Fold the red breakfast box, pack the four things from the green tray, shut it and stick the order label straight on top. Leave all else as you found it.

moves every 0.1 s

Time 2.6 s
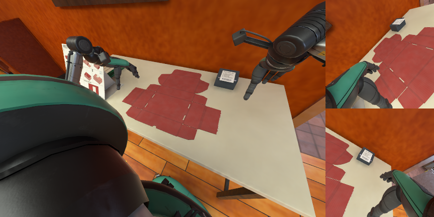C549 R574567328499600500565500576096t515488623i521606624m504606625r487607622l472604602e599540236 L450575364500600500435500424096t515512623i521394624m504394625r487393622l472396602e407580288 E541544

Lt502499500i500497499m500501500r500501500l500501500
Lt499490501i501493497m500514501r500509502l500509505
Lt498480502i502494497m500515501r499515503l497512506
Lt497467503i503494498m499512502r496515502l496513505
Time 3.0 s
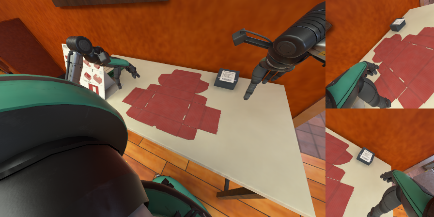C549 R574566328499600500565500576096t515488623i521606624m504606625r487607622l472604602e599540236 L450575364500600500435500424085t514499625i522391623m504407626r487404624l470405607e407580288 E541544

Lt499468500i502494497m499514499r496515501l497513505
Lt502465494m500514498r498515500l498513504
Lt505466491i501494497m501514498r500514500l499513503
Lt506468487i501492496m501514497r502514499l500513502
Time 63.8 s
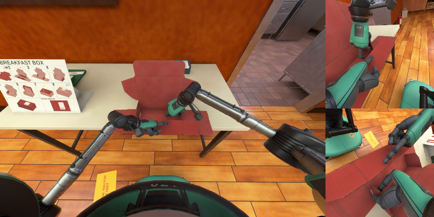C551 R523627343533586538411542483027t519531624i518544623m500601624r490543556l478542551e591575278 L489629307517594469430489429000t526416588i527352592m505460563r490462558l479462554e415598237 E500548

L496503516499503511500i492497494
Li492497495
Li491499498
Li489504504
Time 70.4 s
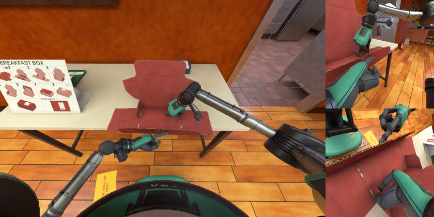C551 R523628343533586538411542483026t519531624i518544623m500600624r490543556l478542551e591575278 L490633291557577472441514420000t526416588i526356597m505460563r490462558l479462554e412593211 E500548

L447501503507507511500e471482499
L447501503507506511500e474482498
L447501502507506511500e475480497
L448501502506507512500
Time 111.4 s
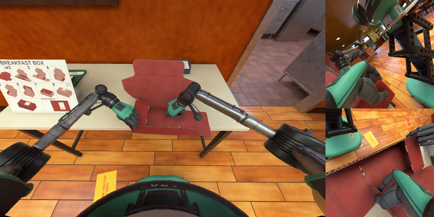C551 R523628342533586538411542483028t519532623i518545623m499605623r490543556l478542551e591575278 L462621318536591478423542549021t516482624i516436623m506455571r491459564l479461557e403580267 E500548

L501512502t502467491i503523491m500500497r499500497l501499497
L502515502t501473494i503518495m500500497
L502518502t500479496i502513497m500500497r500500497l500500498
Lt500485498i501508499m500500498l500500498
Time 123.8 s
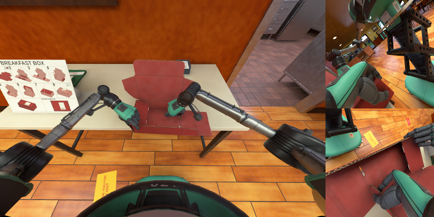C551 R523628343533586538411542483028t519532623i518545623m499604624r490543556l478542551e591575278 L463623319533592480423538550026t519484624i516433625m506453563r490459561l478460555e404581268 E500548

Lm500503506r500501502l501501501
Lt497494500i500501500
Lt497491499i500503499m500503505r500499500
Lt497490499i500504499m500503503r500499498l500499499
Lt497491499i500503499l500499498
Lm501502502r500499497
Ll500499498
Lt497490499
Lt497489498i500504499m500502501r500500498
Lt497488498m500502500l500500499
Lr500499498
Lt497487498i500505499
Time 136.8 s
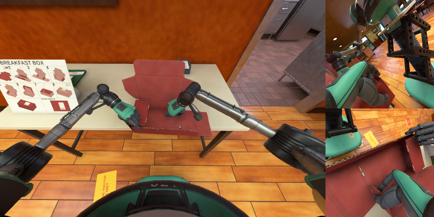C551 R523627342533586538411542483027t519532623i518544623m499603624r490543556l478542551e591575278 L463621318534592478424540551039t515492625i515417625m506457575r490459563l479462558e404580267 E500548

L502499500499501500500r500500502
L502499500i500501500m500499501r500500502l500499501
L502499500500502500500t501489499i501509499m500500497r500500501l500499499
L501499499t501479498i502519498r500500497l500499498
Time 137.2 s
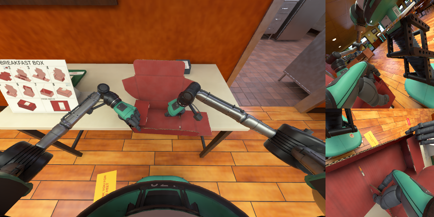C551 R523627342533586538411542483027t519532623i518544623m499603624r490543556l478542551e591575278 L464620317533591477425540552036t515491624i515422625m506456575r490459565l479461559e404580268 E500548

Lt502469495i503526495m500501497r500500497
L501499500499501499500t501482498i501513498m500500497r500500497l501499497
L501497501498501497500t500485498i500507499m500500497r500500497
L501495502497500495500t499491499i499500501m500500497l501499498
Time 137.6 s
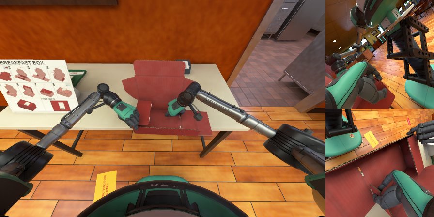C551 R523628342533586538411542483027t519532624i518544623m500602624r490543556l478542551e591575278 L464619316535590475426543552014t517477624i517438623m506457571r490459561l479460556e404580268 E500548

L500494503496499494500t498494499i499499501m500500497r500500497l500500498
L500493504496499494500t498497500i499497501m500500497r500499497l500500498
L500493504495499494500t498498500i499495501m500500497r500499498
L500494504496499494500t498500500r500499500e501499504
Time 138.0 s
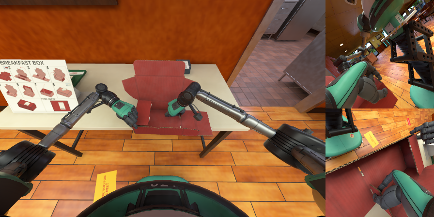C551 R523628342533586538411542483027t519532624i518544623m500602624r490543556l478542551e591575278 L463617317543585470430552548017t517477625i516434625m506456568r490459558l479460553e405581268 E500548

L500496503497500496500i499496500r500500502l500500501
Lt497500500i499495501m500500507r500501508l500501506
Lt497506500i499491501r500501507
Lt497513499i500487500
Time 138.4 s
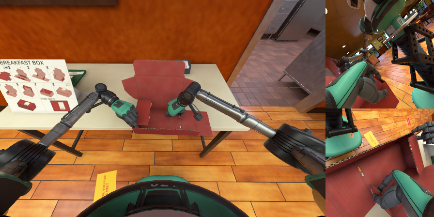C551 R523627342533586538411542483027t519532624i518544623m500602624r490543556l478542551e591575278 L463616317545584469431554548024t516481625i515426626m506457573r490460565l479461559e405580269 E500548

L501501501t497514499i500489500
Lt498512499
hold
Lt499503500
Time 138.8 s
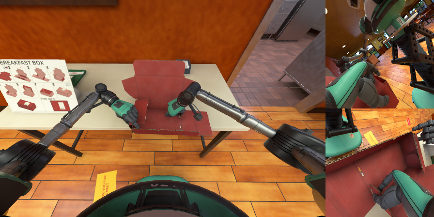C551 R523627342533586538411542483027t519532624i518544623m500602624r490543556l478542551e591575278 L463616317545584469431554548043t515495624i515417626m506456574r490460566l479461559e405580269 E500548

Lt499500500
Lt499498500
Lt499497501
L500500502498497497500t499496501
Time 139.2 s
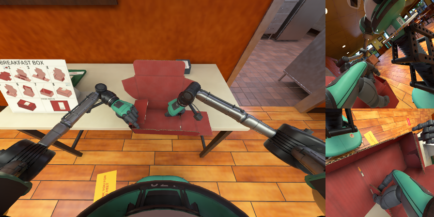C551 R523627342533586538411542483027t519532624i518544623m500602624r490543556l478542551e591575278 L463616317545584469431555547043t515495624i515417626m506456574r490460566l479461559e405580269 E500548

L498498504496494492500t499495501
L497497504494492489500t499494500
L497497504493491488500t499494500
L497497504493490488500
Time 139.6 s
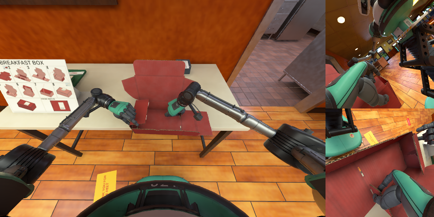C551 R523627342533586538411542483027t519532624i518544623m500602624r490543556l478542551e591575278 L463614318561573469435568534039t514491625i515417626m506456574r490460566l479461559e405582266 E500548

L497497504493490488500t500495500
L498498503495493491500t500495500
L499500502
L500500501499499499500
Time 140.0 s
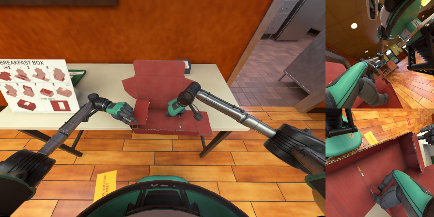C551 R523627342533586538411542483027t519532624i518544623m500602624r490543556l478542551e591575278 L462613319571565471441576525037t514489625i515417626m506456574r490460566l479461559e406584263 E500548

Lt500496499
Li501499499r500502500
Lt501496499i506491500r499501505
Li505494501r499499507
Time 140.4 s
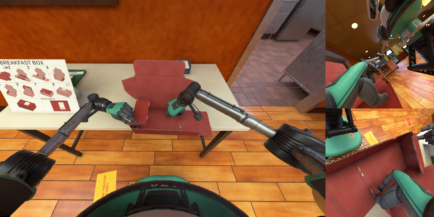C551 R523627342533586538411542483027t519532624i518544623m500602624r490543556l478542551e591575278 L462613319571564471440577524038t515488624i518412626m506456574r490461568l479461559e405584263 E500548

Lr498499508
Li501498501r499498508
Li501496500r499497508
Li501495500r500497508
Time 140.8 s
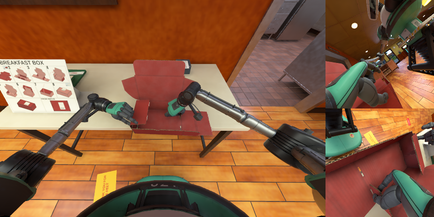C551 R523627342533586538411542483027t519532624i518544623m500602624r490543556l478542551e591575278 L462613319571564471440576525040t515487624i521408627m506456574r488458579l479461559e405584263 E500548

Li501495499r500496508
Li500496500r500495508
Li500496500r500495508
Lr500494507
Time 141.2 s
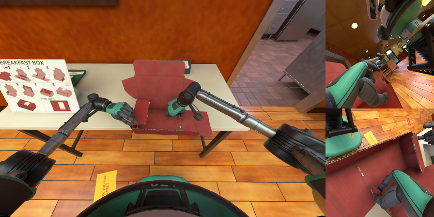C551 R523627342533586538411542483027t519532624i518544623m500602624r490543556l478542551e591575278 L462613319571564471440576525043t515487624i521402626m506456574r489453589l479461559e405584263 E500548

Li500495499r500494507
Li500493498r500493507
Li500496499
Li500496499r500506501
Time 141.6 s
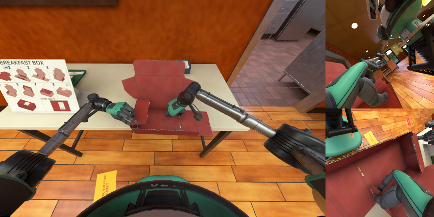C551 R523627342533586538411542483027t519532624i518544623m500602624r490543556l478542551e591575278 L462613319571564471440576525046t515487624i521396625m506456574r489446597l479461559e405584263 E500548

Lr500496505
Lr499492506
Lr499491506
Lr499491506
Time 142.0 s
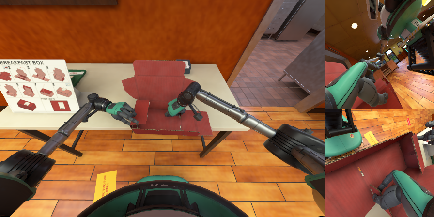C551 R523627342533586538411542483027t519532624i518544623m500602624r490543556l478542551e591575278 L462613319571564471440576525046t515487624i521396625m506456574r488440603l479461559e405584263 E500548

Lr500490505
Lr500490505
Lr500489504
Lr500492503
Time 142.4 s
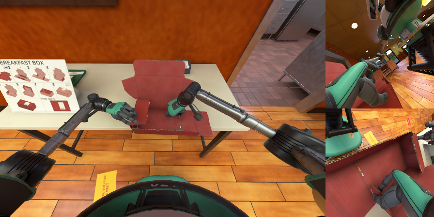C551 R523627342533586538411542483027t519532624i518544623m500602624r490543556l478542551e591575278 L462613319571564471440576525046t515487624i521396625m506456574r488428609l479461559e405584263 E500548

Lr500494503
Lr500496503
Lr500497503
Lr500500503
Lr500501503
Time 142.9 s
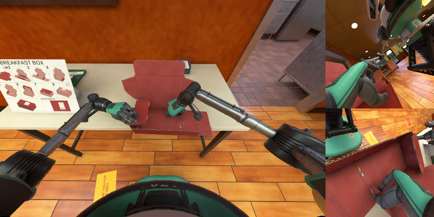C551 R523627342533586538411542483027t519532624i518544623m500602624r490543556l478542551e591575278 L462613319571564471440576525046t515487624i521396625m506456574r488422614l479461559e405584263 E500548

Lr500496502
Lr500494502
Lr500493502
Lr500495502
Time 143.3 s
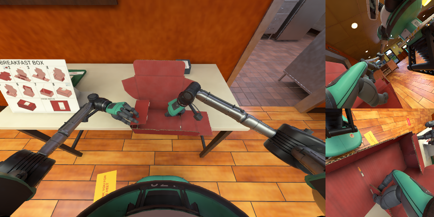C551 R523627342533586538411542483027t519532624i518544623m500602624r490543556l478542551e591575278 L462613319571564471440576525046t515487624i521396625m506456574r488416617l479461559e405584263 E500548

Lr500496502
Lr500496502
Lr500496502
Lr500496502
Lr500496501
Lr500495501
Lr500495501
Lr500496501
